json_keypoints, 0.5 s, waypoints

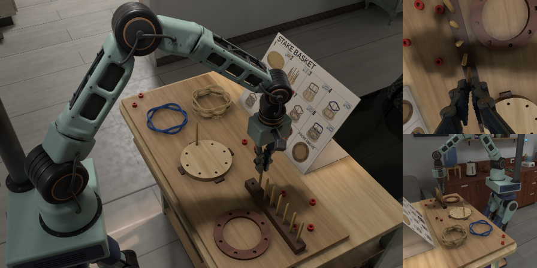R 551 32 993, 0 1 -100, -98 -18 0, 6. Base. Camera 164 -657 1874, 21 68 -70, 96 -29 0
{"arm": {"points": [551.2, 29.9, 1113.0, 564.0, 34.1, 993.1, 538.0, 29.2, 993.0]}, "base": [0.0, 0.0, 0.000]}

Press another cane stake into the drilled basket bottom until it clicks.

{"arm": {"points": [500.0, 97.8, 1139.5, 510.1, 101.5, 1019.5, 490.4, 97.9, 1019.4]}, "base": [-0.3, -0.1, 0.000]}
